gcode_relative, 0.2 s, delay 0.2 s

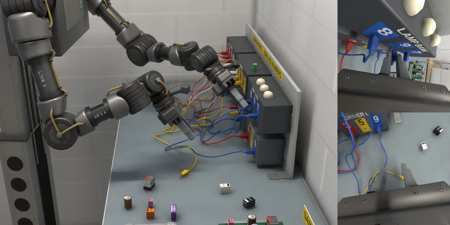R 537 -211 135, 61 2 -79, 12 -99 7, 37. L 706 -101 189, 65 -44 -62, 9 -76 64, 13. Base. Camera 614 -1563 813, -10 91 -41, 99 10 -2

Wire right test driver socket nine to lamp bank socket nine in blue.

T2 G91 G1 X0.0 Y0.0 Z0.0 A0.0 B0.0 C0.0 S0.0
